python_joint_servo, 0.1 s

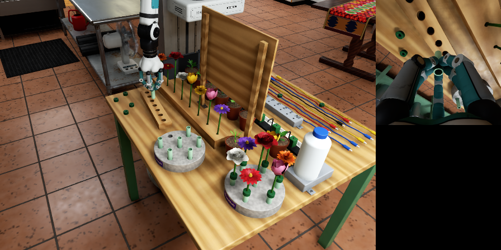R joints 61 42 126 -2 12 -56, 247 -334 940, -1 0 -100, 100 -5 -1, 13, tips 0 -13 147, 13 -4 146, 8 12 148, -9 13 147, -14 -5 146. Torso joints 880. Base. Camera 1277 -750 1578, -68 40 -61, 50 87 1
arm.servo_j([1.056, 0.741, 2.205, -0.038, 0.204, -0.970])
arm.gripper.move(0.013)
arm.move_thumb(0.000, -0.013, 0.147)
arm.move_index(0.013, -0.004, 0.146)
arm.move_middle(0.008, 0.012, 0.148)
arm.move_ring(-0.009, 0.013, 0.147)
arm.move_little(-0.014, -0.005, 0.146)
torso.move(0.880)
base.move(0.000, 0.000, 0.000)

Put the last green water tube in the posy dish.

arm.servo_j([0.964, 0.765, 2.105, 0.017, 0.276, -0.922])
arm.gripper.move(0.000)
arm.move_thumb(0.000, -0.003, 0.142)
arm.move_index(0.003, 0.000, 0.140)
arm.move_middle(0.000, -0.001, 0.140)
arm.move_ring(-0.001, 0.001, 0.139)
arm.move_little(-0.002, 0.000, 0.139)
